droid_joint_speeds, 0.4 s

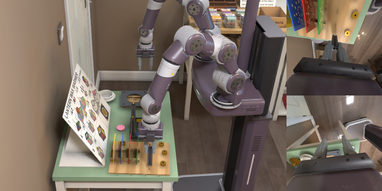R joints 29 25 25 112 0 18 -114, 346 -347 104, 0 0 -100, -100 9 0, 48. L joints 23 24 29 101 0 26 60, 393 328 116, 0 0 -100, -99 13 0, 19. Torso joints 752. Base. Camera 552 1551 1213, -9 -82 -56, -100 9 1

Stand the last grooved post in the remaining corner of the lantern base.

[0.00, 0.00, 0.00, 0.00, 0.00, 0.00, 0.00, 0.49, -0.42, -0.47, -0.01, 0.39, 0.02, 0.08, 0.44, 0.89, 0.000, 0.000, 0.000, 0.000]
